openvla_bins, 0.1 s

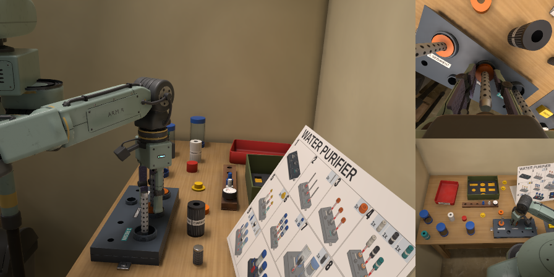R -124 142 878, -3 96 29, 53 26 -81, 36. Base. Camera 459, 4 -96 -29

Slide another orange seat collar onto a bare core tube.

128 129 128 128 128 128 0 128 128 128
